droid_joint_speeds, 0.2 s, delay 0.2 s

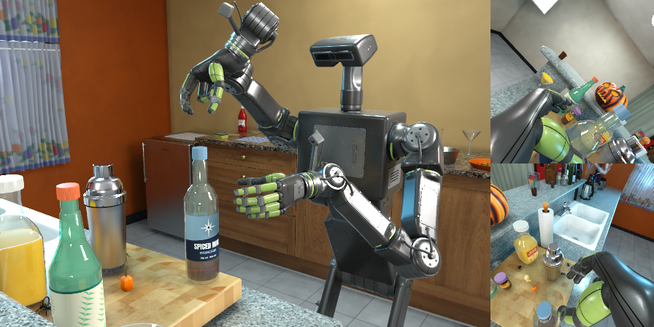R joints 126 5 -93 55 -104 116 -51, 579 -98 431, 41 11 -90, 11 -99 -6, 45, tips 15 17 124, 24 77 125, 6 77 125, -10 40 66, -22 39 59. L joints 35 13 -36 119 -6 -58 120, 558 -2 263, 57 -82 -5, -82 -57 -1, 96, tips 15 9 124, 21 -103 125, 4 -103 125, -13 -104 122, -28 -102 103. Torso joints 466. Camera 1282 558 513, -78 -59 -21, -60 80 0

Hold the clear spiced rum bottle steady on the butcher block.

[-0.13, -0.71, -0.25, -1.34, -0.11, -0.02, -0.64, 0.53, 0.000, 0.000, 0.000, 0.000, 0.000, 0.000, 0.000, 0.000, 0.000, 0.000, 0.000, 0.000, 0.000, 0.000, 0.000, -0.10, -0.05, -0.04, -0.13, -0.14, 0.17, 0.05, 0.00, 0.000, 0.000, 0.000, 0.000, 0.000, 0.000, 0.000, 0.000, 0.000, 0.000, 0.000, 0.000, 0.000, 0.000, 0.000, 0.007]
